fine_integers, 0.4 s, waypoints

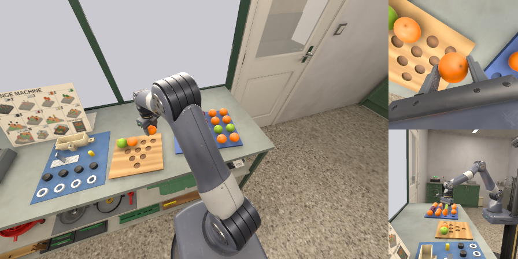R 586 206 107, 7 6 -100, 66 -75 1, 53. Base. Camera 17 131 703, 63 -19 -75, -29 -96 0
58584,20574,10734,-29112,-11000,-1341,5332,0,0,0

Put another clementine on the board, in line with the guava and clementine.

59128,27050,9715,-28468,-12357,-1346,4997,-8,14,1
